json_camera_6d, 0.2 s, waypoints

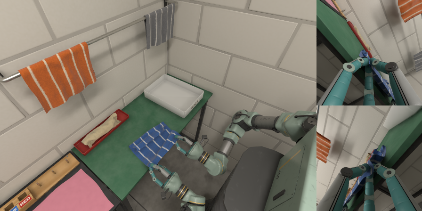R 100 175 911, -78 -53 33, -10 62 78, 0, tips 0 -8 147, 5 5 148, -5 4 147. L -24 289 804, -77 -53 34, 9 -62 -78, 0, tips 0 8 148, 6 -4 148, -5 -5 148. Base. Camera 1625, -3 -70 -72
{"right": {"position": [0.100, 0.175, 0.911], "rotation": [0.615, -0.575, 0.539, -0.097, 0.623, 0.776], "gripper": 0.000, "thumb": [0.000, -0.008, 0.147], "index": [0.005, 0.005, 0.148], "middle": [-0.005, 0.004, 0.147]}, "left": {"position": [-0.024, 0.289, 0.804], "rotation": [-0.627, 0.569, -0.532, 0.091, -0.625, -0.776], "gripper": 0.000, "thumb": [0.000, 0.008, 0.148], "index": [0.006, -0.004, 0.148], "middle": [-0.005, -0.005, 0.148]}, "base": [0.000, 0.000, 0.000]}

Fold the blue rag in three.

{"right": {"position": [0.087, 0.148, 0.899], "rotation": [0.622, -0.574, 0.532, -0.029, 0.663, 0.748], "gripper": 0.050, "thumb": [0.000, 0.025, 0.123], "index": [-0.033, -0.019, 0.107], "middle": [0.031, -0.018, 0.108]}, "left": {"position": [-0.038, 0.264, 0.791], "rotation": [-0.621, 0.570, -0.538, 0.032, -0.667, -0.744], "gripper": 0.052, "thumb": [0.000, -0.025, 0.122], "index": [-0.034, 0.020, 0.107], "middle": [0.032, 0.018, 0.107]}, "base": [0.000, 0.000, 0.000]}
